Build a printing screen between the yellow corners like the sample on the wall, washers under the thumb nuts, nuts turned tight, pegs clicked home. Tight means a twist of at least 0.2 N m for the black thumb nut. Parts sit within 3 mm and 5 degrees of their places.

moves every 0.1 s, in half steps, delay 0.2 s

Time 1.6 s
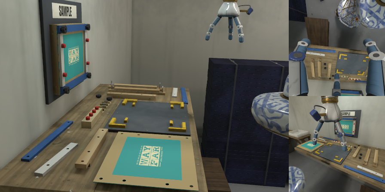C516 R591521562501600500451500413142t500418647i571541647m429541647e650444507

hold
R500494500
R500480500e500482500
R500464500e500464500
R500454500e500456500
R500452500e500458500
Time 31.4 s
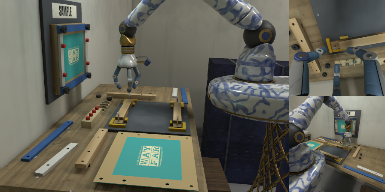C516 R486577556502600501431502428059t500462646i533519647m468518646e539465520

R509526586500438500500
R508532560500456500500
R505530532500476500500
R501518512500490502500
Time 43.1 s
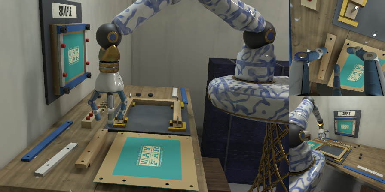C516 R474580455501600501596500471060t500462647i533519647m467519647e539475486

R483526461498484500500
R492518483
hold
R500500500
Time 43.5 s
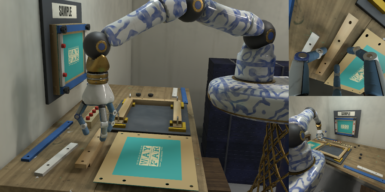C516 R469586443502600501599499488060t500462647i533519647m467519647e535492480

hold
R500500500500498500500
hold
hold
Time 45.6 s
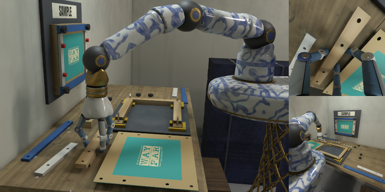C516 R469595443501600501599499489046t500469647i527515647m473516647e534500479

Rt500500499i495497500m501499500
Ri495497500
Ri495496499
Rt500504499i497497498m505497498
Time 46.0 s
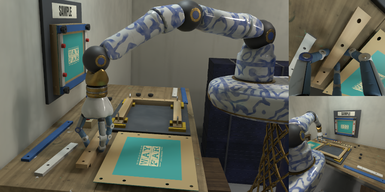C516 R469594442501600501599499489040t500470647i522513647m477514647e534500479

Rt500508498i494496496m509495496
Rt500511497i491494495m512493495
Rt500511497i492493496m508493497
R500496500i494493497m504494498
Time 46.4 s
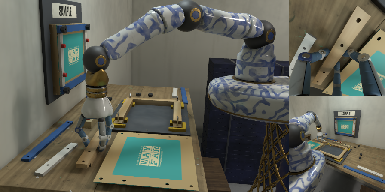C516 R469595442501600500599499489034t500470646i518512646m481513645e534500479

R502478502t500509497i497493498m502494499
R506456507500506500500m502493498
R519444518500520500500e517430504
R532444532500534502500i494494497m506494497
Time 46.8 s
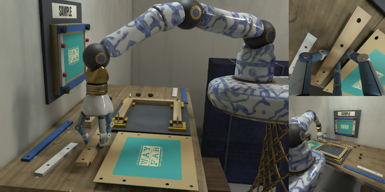C516 R469591443501600500599499489031t500470647i516512645m483512645e534498479

R542452540500544502500
R545462543500550500500
R545472543502552500500
R545480543502552500500
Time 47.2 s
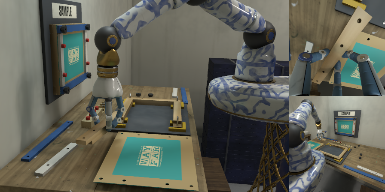C516 R476580450499600500593501462030t500470647i515512645m484512645e539480481

R545484543502550500500
R545488545502550500500
R545492545502550500500
R545494543502550500500t500510497i497493498m503494498
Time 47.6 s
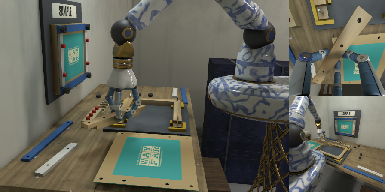C516 R486576459499600501571502430029t500470647i515512645m485512645e547466484

R545496543502550500500e532470497
R545498543502550500500
R545502543502550500500
R543506544504548499500
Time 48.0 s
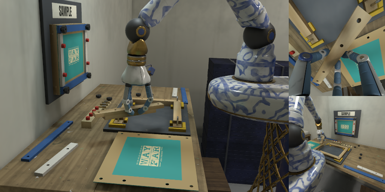C516 R496575469499600503539503408029t500470647i515511645m485512645e554458485

R542510542504548499500
R540514540502544500500
R529518530500534500500i495494497m504495497
R519522518502522498500
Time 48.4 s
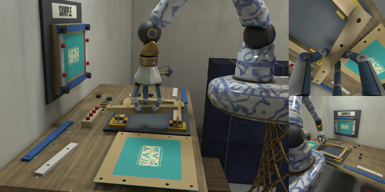C516 R506577478500600505503505400029t500470647i515511645m485512645e559453485

R508514508502510498500
hold
hold
R500500500
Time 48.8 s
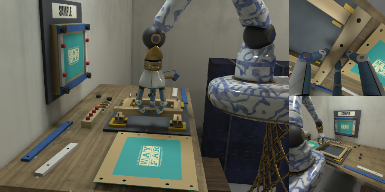C516 R509580482501600505489505401029t500470647i514512645m485511644e559453485

hold
hold
hold
hold
hold
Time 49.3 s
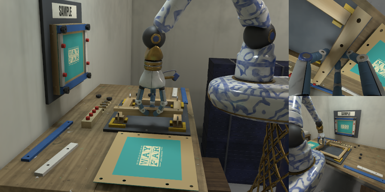C516 R509580482501600505489505401029t500470647i514512645m485511644e559453485

R500506498502500502500
R500512498503500503500
R500514498
R500514502
R500508502
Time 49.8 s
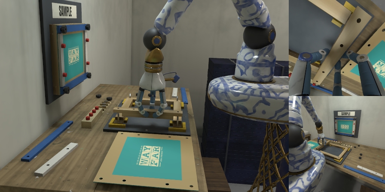C516 R509582481500600506489506401029t500470647i514512645m485511644e559454484

R500502500
Ri496493497m502494498
hold
hold
hold
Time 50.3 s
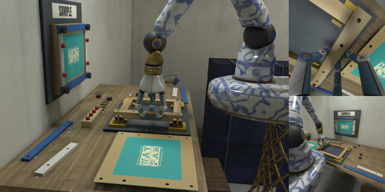C516 R509584482500600506489506401029t500470647i514512645m485511644e558455483

hold
R500506500502500502500t500515495i492490495m507492496
R502512500t500517494i489489493m510490494
R502514498t500518494i488488493m511490494
R500512498500500502500t500518493i490488493
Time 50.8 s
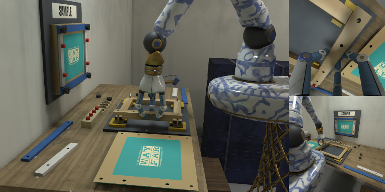C516 R509584482499600507489507401028t500470647i514511644m485511644e558456483

R498510498i493489494m507490495
R500508498
R500506500i494488495m505490496
R502504500
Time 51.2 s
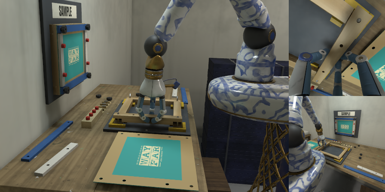C516 R509587481498600508489507401024t500470647i510511643m489511643e556457481

R504504499i495487495m504489496
R502504500
R500506500
R500508502500500498500
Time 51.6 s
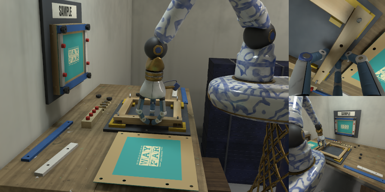C516 R509589481498600508489507401024t500470647i510511643m489511643e556458481

R498508502
R498508502500500498500i496486495m503488496
R498510502
hold
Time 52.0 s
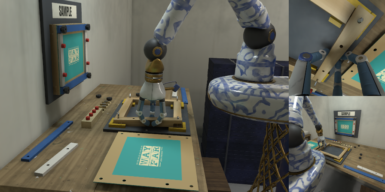C516 R509590481499600507489507401024t500470647i510511643m489510643e555459481

Rt500519493i497486496m502488497
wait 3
Ri498486496m501488497
hold
hold
R500506502
R498504502i499485496m500488497e500504492
R498502500e500504492
R496502499e498504498
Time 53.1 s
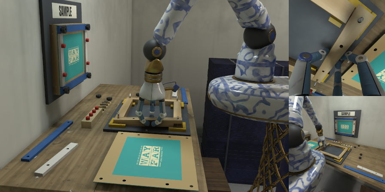C516 R509590481500600507489507401024t500470647i510510643m489510643e554459481

R498500498
Rt500520492i499486496m499488498
R500502502
R503504503
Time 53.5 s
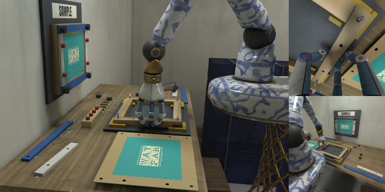C516 R509590481500600507489507401024t500470647i511510643m489510643e555460480

hold
hold
hold
hold
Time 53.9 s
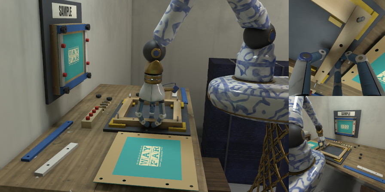C516 R509591481499600507489507401024t500470647i511510644m489510643e554460480

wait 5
R500502500t500510497i498495499m501496499
R500504500t500499500i499500500m501500500
R500504500i501500500m499500500
Rt500498500i502500500m498500500
Rt500499500i503501500m497501500
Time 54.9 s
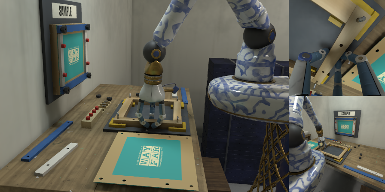C516 R509591481500600507489507401026t500468647i511511644m489511644e554460480

Rt500498500i504501500m496501500
Rt500492500i516506502m484507502
Ri517506502m483506502
Rt500496499i514505502m486505502
Rt500501499i508503501
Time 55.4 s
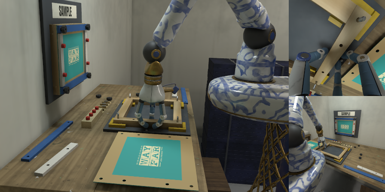C516 R509592481500600507489507401036t500464647i516513644m483513644e554461480

R500496500t500504500m497501501
R500482500m498501501
R500466500
R502448502
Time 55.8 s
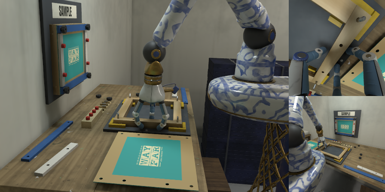C516 R509591481500600507489507401057t500462646i530518646m470518646e554460480

R502438502
R500448500
R500464498
R498480500
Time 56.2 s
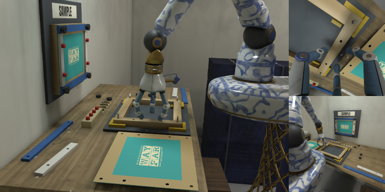C516 R509581481499600507489507401057t500464647i531518646m469518647e560454483

hold
hold
hold
Rt500498501i503501501m498501501
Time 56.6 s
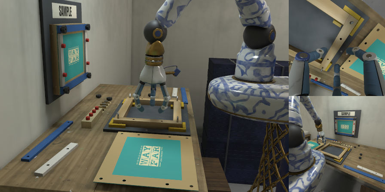C516 R509576481500600507489507401057t500464647i531518646m469518647e562451484

Rt500487503i512506503m488506503
Rt500474503i526514503m474514503
Rt500461500i533519500m466519500
Rt500471498i528517497m472517497
Rt500481496
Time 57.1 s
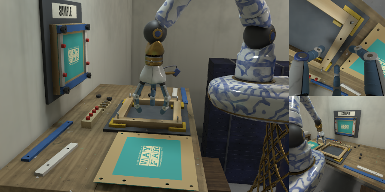C516 R509576481500600507489507401072t500456649i538522649m462522649e562451484

hold
hold
hold
hold
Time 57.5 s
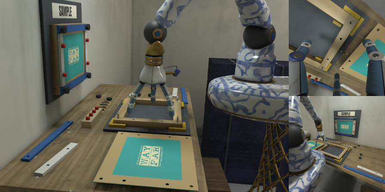C516 R509576481500600507489507401142t500421648i569540647m431540648e562451484

R503504485494500501500t500510500i496497500m504497500
R503508469488500501500t500513500i491494500m509494500
R503512458484500500500t500511500i491494500m509494500
R504516454482500500500t500507499i491495499m508495499
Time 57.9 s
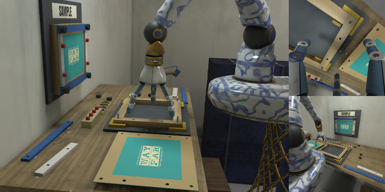C516 R509577480499600506489505401142t500421647i569540647m431540647e562451484

R506518454480500503500t500506500i491495499m508495499
R506518454480500503500t500505500i491495500m509495500
R506520454480500501500t500505500i490494500m510495500
R504522456482500500500t500506500i489494500m510494500
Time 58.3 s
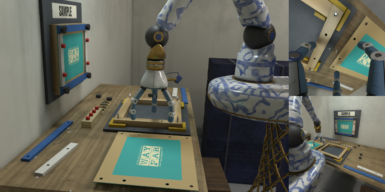C516 R510580470498600493489493401116t500434647i557533647m443533647e559452487

R503524467486500501500t500507500i490494500m510495500
R503522477490500500500t500508500i490494499m510494500e481516506
R501514487t500508500i490494495m510494496e488510503
R501504496t500508500i490494491m510494492e495502503
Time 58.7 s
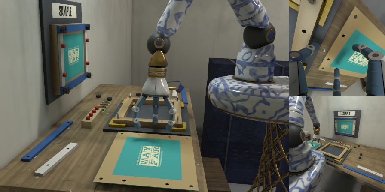C516 R511584461498598481489481402096t500440647i546527647m453527647e554455490

R500500500498500500500t500508500i494497494m508495492e498498502
R500500502t500510497i496498494m504497494
Rt500512492m503498496
Rt500510493i498499498m502499498
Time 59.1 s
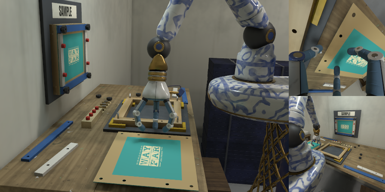C516 R511587458498598478489478403067t500451647i533519639m467519640e552456490

Rt500508501i490494496m510494495
Rt500498501i499500500m500500499
Rt500501495i502501500
Rt500500494
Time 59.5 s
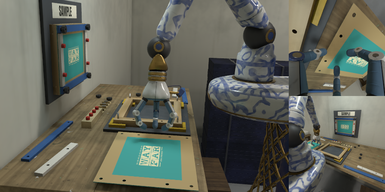C516 R511587458498597478489478403055t500464640i530518636m470517636e552456490

R500500500m498502501
R500506500t500500499
R500516498
R500524498
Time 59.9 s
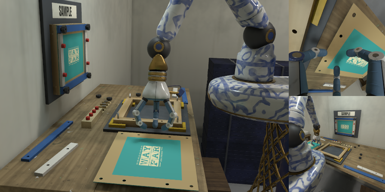C516 R511587458498597478489478403054t500465637i530517636m470517636e552456490

R500528498
R500528500
R500522500
R500512500
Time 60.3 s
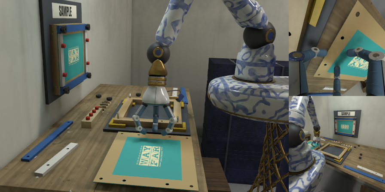C516 R511591458498597478489478403054t500465636i530518636m470518636e549460490

R499506496
R499506488496500501500
R499506480492500500500m499500501
R499508476488500501500i500501502
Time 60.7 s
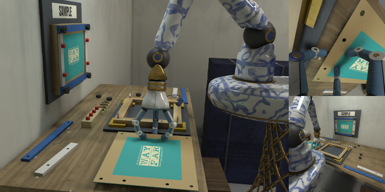C516 R511595458498597478489477403054t500465636i531517635m470517635e547462490

R499508476484500502500t500503499m498501502
R500506482478500501500i501502503
R499506488474500502500t500505498i502503503m497503502
R500502490476500503500m497502502
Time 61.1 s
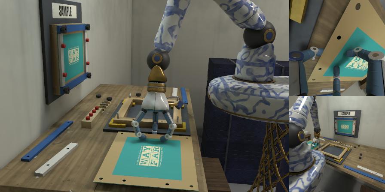C516 R511595454497595469489469406053t500462637i529516634m471516635e543463496

R499500486480500503500i503501502
R500498482480500503500t500499501m500499500
R498500482480500501500i500499499m501499499
R498502484480498501500t500498502
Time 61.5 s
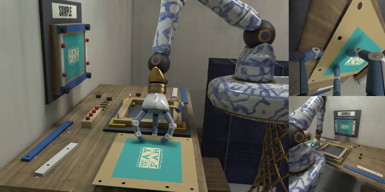C516 R511595451495589454490454412054t500467635i530518637m468519637e537468514

R498502484480498503500
R498502484482500502500t500497502
R499500486486500501500t500497502
R500496490488500501500
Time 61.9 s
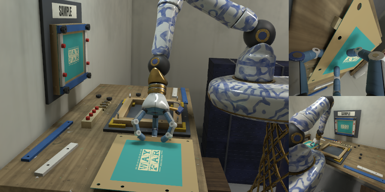C516 R510593447494583444491444418053t500467635i530518636m469518636e533475526

R501494494490500500500
R499496496t500498501
R500498498
hold
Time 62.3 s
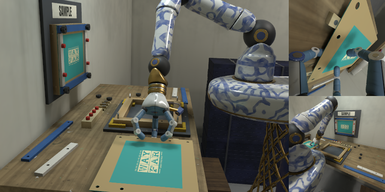C516 R510592445493579439491439421055t500464637i530518636m469518636e532478531

Rt500501499
R502498500498500500500t500504497i498499497m503499497
R502496500496500499500t500506495i496498496m505497496
R500494502492500500500i496498497
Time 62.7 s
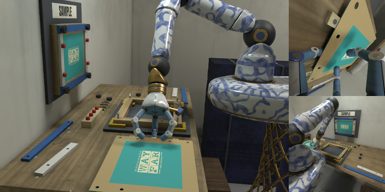C516 R510592445493578438491437422055t500463637i530518636m469518636e532480533

R500494502490500502500i496498499m504498499
R500492500492500502500i496497500m504498500
R500492500492500500500t500502500i496497500m504498500
R500494502490500500500t500503500i495497500m504497500
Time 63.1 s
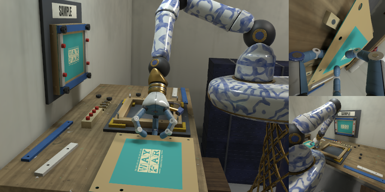C516 R510590445493575434492434426045t500469633i526515633m474515632e532483538

R499494504490500500500i495497500m504497500
R501496506492500502500t500504500i495498500m504497500
R501494506492500502500t500505500i495497500m504498500
R501494506490500500500t500505500i495497500m504498500
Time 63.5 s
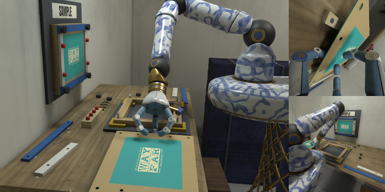C516 R510589445493570429492429430036t500471633i521512633m479512633e533487545

R501496504490498500500t500504500i495497500m504498500
R501496504490500502500t500504500i495497500m504498500
R501496506492500502500t500504500i495497500m504498500
R501494506492500500500t500505500i495497500m504498500
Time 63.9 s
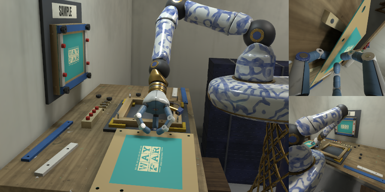C516 R510588446492565425493424435024t500477633i515509633m483509633e534492551

R499496504490500500500t500505500i495497500m504498500
R499496504490500500500t500505500i495497500m504497500
R501496504492500502500t500505500i495497500m504497500
R501496504492500502500t500505500i495497500m504497500
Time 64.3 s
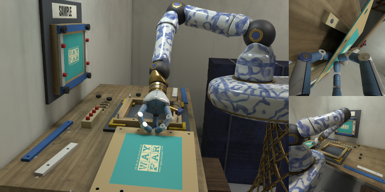C516 R510586447492560420493420440013t500482633i509505633m488507633e535498557

R501496504490500500500t500500499m505498500
R501496504492500500500m505498500
R500498502496500501500t500503498i497497497m502499498
Rt500507497i494496495m504498496
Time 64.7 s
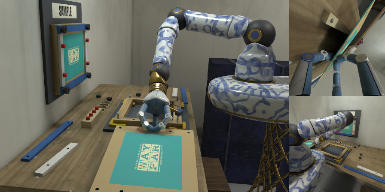C516 R511585448491554417494416446005t500485634i506504635m492504633e537503562

Rt500509496i492495493m506497494
Ri491494492m507497494
R500498500498500500500t500509494i489493490m509495492
R500490500492500500500t500515489i483489482m516491485
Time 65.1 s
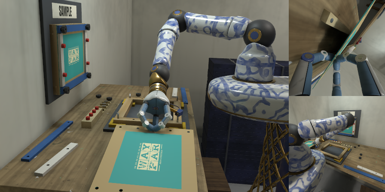C516 R511585448491553416494415447003t500486633i505504634m493503633e538505564

R500478500484500502500t500520484i477486474m523488477
R502468498476500503500i477486474m523488476
R502460498472500502500
R500456498470500503500e528556533
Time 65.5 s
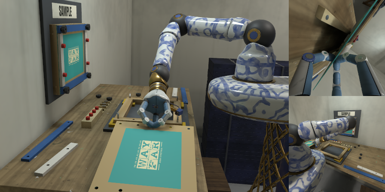C516 R511581447490545411495411455000t500488632i504503632m493503631e540509567

R500456498468500503500e529560528
R500458500468500503500
R501462504468500503500
R502472518476500501500
